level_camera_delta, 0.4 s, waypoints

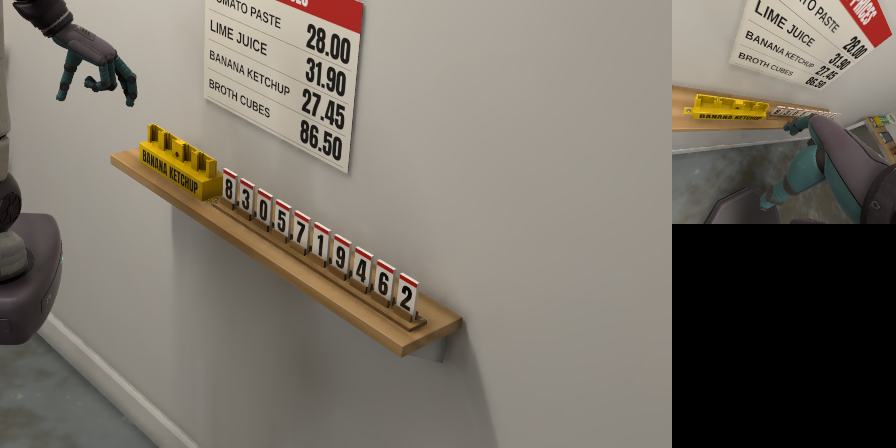R -369 672 1683, 0 100 0, 100 0 8, 96, tips 15 -12 123, 23 106 124, 6 106 125, -10 41 80, -22 39 82. Camera 1737, 4 47 88, 100 -8 0

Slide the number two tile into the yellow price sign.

R504501498500500500495t500510501i500486501m500489500r500500486l501500477
